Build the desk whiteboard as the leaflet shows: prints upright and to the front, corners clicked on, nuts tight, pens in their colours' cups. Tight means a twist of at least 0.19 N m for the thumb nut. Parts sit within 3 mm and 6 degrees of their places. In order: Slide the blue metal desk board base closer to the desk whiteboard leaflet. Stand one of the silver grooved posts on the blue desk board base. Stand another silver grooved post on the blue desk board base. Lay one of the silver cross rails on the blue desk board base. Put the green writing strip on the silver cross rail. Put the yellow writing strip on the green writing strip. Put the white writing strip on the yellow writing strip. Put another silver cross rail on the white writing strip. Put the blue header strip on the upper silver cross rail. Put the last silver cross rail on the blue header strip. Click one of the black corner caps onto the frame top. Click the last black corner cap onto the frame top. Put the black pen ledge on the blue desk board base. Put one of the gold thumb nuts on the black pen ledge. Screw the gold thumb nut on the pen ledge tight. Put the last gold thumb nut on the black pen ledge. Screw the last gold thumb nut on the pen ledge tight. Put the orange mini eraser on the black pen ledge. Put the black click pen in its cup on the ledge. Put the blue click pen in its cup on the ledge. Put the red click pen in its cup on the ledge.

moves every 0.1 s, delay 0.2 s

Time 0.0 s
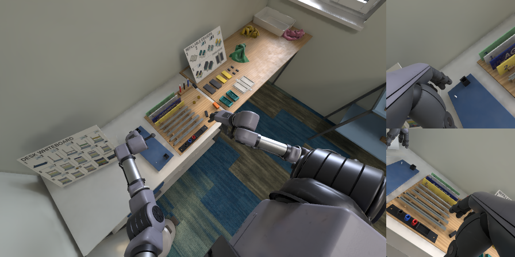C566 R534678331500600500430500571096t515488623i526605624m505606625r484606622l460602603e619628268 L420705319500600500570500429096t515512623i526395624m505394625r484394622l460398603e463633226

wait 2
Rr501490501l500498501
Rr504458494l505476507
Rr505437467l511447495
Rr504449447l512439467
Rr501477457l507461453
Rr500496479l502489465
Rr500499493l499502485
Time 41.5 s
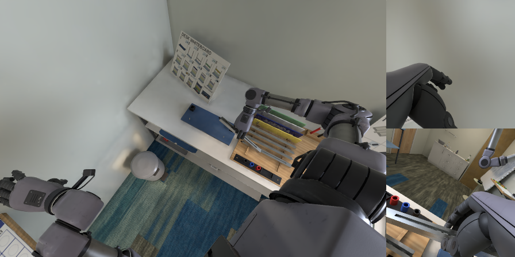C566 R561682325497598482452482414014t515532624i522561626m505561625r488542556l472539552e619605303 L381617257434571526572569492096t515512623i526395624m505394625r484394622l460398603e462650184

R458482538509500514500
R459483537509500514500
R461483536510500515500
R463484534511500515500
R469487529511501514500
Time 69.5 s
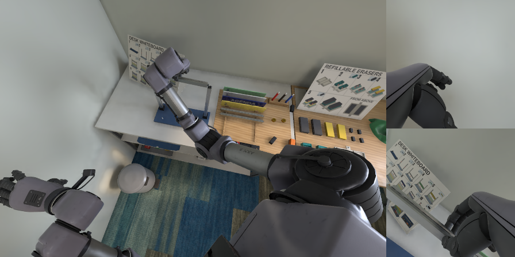C566 R480630373498600507515493599010t516537622i522562624m505561624r488543555l472540551e515630290 L381617257434571526572569492096t515512623i526395624m505394625r484394622l460398603e462650184

R500505500
R502503500
R503502499
R502503499500500499500
R500504500500500498500
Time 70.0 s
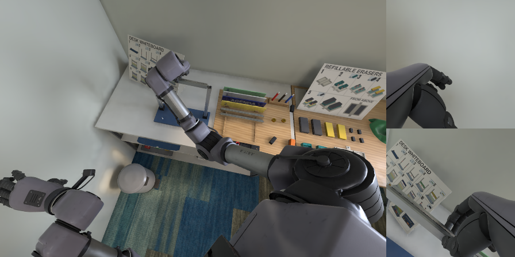C566 R481632372498600507515493599010t516537622i522562624m505561624r488543555l472540551e516631289 L381617257434571526572569492096t515512623i526395624m505394625r484394622l460398603e462650184

R499504500500500498500
R499504500499500498500
R499505500
R499504501500500499500
R499503501
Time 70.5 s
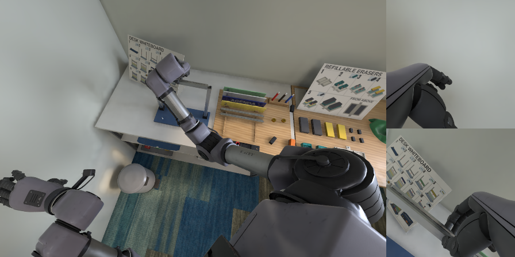C566 R481635372502600507515493599010t516537622i522562624m505561624r488543555l472540551e516632289 L381617257434571526572569492096t515512623i526395624m505394625r484394622l460398603e462650184

hold
hold
R500501500
R500512500t504530485m500483491
R500524500
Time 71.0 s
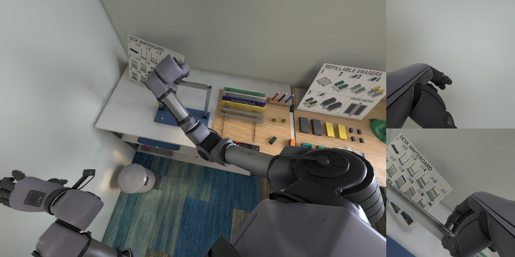C566 R481636373502600507515493599010t516537622i522562624m505561624r488543555l472540551e516632288 L381617257434571526572569492096t515512623i526395624m505394625r484394622l460398603e462650184

R500532499
R500535499
R500536500
R500536500
R500537500
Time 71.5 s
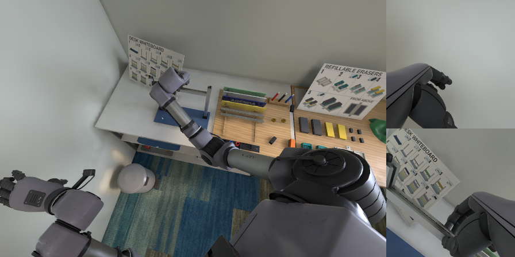C566 R481652372502600507515493599010t516537622i522562624m505561624r488543555l472540551e521637284 L381617257434571526572569492096t515512623i526395624m505394625r484394622l460398603e462650184

R500536500
R501537500
R500536500501500500500
R500536500
R500535500
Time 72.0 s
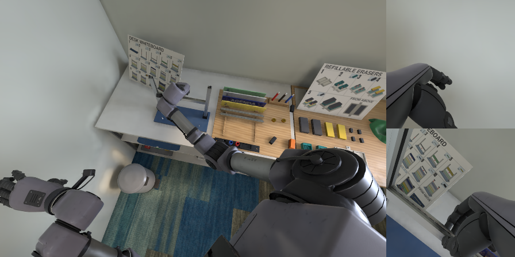C566 R481670372502600507515493599010t516537622i522562624m505561624r488543555l472540551e524640281 L381617257434571526572569492096t515512623i526395624m505394625r484394622l460398603e462650184

R500535500
R500535500
R500535500
R500531500
R500522500
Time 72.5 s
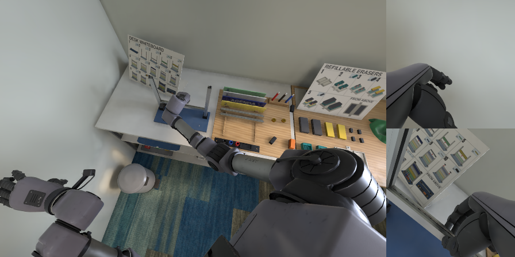C566 R481689372503600507515493599010t516537622i522562624m505561624r488543555l472540551e526641280 L381617257434571526572569492096t515512623i526395624m505394625r484394622l460398603e462650184

R500512500
R500507500
R500506500
R500506500
R500505501
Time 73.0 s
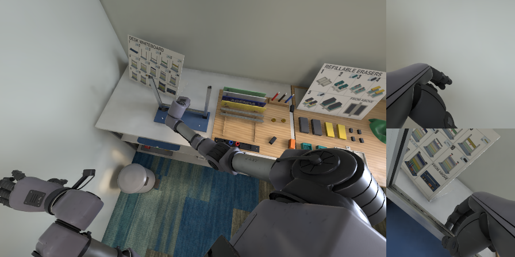C566 R481698372502600507515492599010t516537622i522562624m505561624r488543555l472540551e527641281 L381617257434571526572569492096t515512623i526395624m505394625r484394622l460398603e462650184

R500504500
hold
hold
R500500500
hold
hold
hold
R500500500
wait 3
Rt503522491i499488496m500488494
Rt501507498i500496499m500496499
